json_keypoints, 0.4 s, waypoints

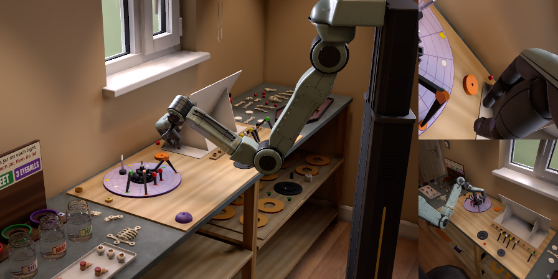R 604 -205 126, -25 -43 -87, 76 -64 10, 9, tips 19 36 149, 21 76 150, 8 52 90, -13 48 80. Base. Camera 281 1857 979, 9 -92 -37, -100 -10 1
{"arm": {"points": [634.2, -153.6, 230.0, 593.5, -195.6, 124.2, 615.3, -213.9, 127.0], "thumb": [19.4, 36.3, 149.0], "index": [20.7, 75.8, 150.0], "middle": [8.2, 52.2, 89.6], "ring": [-13.4, 48.1, 79.5]}, "base": [0.0, 0.0, 0.000]}

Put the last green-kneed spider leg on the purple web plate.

{"arm": {"points": [547.0, -298.5, 238.9, 505.2, -316.8, 126.9, 519.9, -341.4, 129.2], "thumb": [19.6, 36.6, 148.5], "index": [21.2, 75.1, 150.0], "middle": [7.8, 52.3, 89.2], "ring": [-13.3, 48.1, 79.6]}}
